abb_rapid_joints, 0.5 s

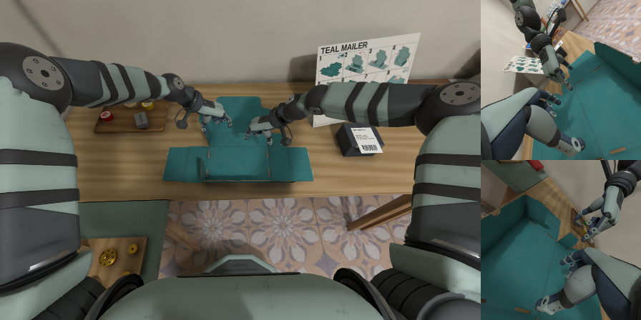R joints 109 28 50 90 21 -17 -86, 542 -73 94, 0 -1 -100, 37 93 0, 49, tips 13 -4 104, 13 80 106, 6 36 62, -9 34 55. L joints 122 11 18 82 -19 -31 -65, 564 63 139, 0 -3 -100, -26 97 -3, 48, tips 13 2 103, 13 -81 104, 6 -37 62, -8 -34 55. Torso joints 724. Base. Head -1 58. Camera 124 -4 642, 53 -1 -85, -2 -100 0
T_ROB_R: MoveAbsJ [109.1,28.3,50.2,90.3,20.9,-17.4,-86.4], vmax, fine, tool0;
T_ROB_R: g_MoveTo 49.2;
T_ROB_R: Set_thumb [13.0,-3.5,104.1];
T_ROB_R: Set_index [12.8,80.2,105.8];
T_ROB_R: Set_middle [5.5,36.4,62.0];
T_ROB_R: Set_ring [-8.8,34.1,55.5];
T_ROB_L: MoveAbsJ [121.9,11.2,18.1,81.5,-19.2,-31.0,-64.7], vmax, fine, tool0;
T_ROB_L: g_MoveTo 48.0;
T_ROB_L: Set_thumb [13.0,1.9,103.1];
T_ROB_L: Set_index [12.6,-80.5,104.0];
T_ROB_L: Set_middle [5.5,-36.8,62.1];
T_ROB_L: Set_ring [-8.4,-33.8,55.2];
Set_torso [723.7];
Set_base [0.0,0.0,0.0];
Set_head [-1.3,58.0];

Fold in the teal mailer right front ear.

T_ROB_R: MoveAbsJ [119.5,47.0,45.5,119.4,27.3,-3.0,-82.5], vmax, fine, tool0;
T_ROB_R: g_MoveTo 38.3;
T_ROB_R: Set_thumb [12.8,4.5,96.2];
T_ROB_R: Set_index [12.5,73.2,96.7];
T_ROB_R: Set_middle [5.6,36.4,61.6];
T_ROB_R: Set_ring [-8.8,34.1,55.0];
T_ROB_L: MoveAbsJ [117.0,8.3,18.3,78.7,-18.3,-28.1,-64.4], vmax, fine, tool0;
T_ROB_L: g_MoveTo 47.8;
T_ROB_L: Set_thumb [13.2,2.1,103.3];
T_ROB_L: Set_index [12.7,-79.6,103.5];
T_ROB_L: Set_middle [5.5,-36.9,61.8];
T_ROB_L: Set_ring [-8.4,-34.1,55.0];
Set_base [-0.1,0.1,0.0];
